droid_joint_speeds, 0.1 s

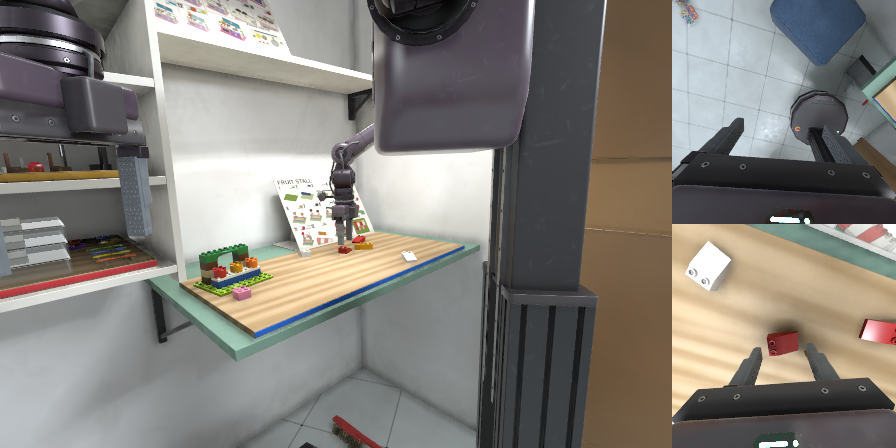R joints 93 101 -124 102 -59 -7 -76, 280 -518 60, 0 0 -100, -24 -97 0, 61. L joints -9 114 6 130 -71 16 135, 347 350 260, 0 0 -100, 0 -100 0, 110. Torso joints 803. Base. Camera 100 560 308, 19 -97 -17, -98 -19 -4

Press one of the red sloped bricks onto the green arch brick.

[-0.14, -0.21, -0.18, -0.15, 0.34, 0.06, 0.05, 0.44, 0.01, -0.01, -0.01, 0.00, 0.00, 0.00, 0.00, 0.00, 0.000, 0.000, 0.000, 0.00]
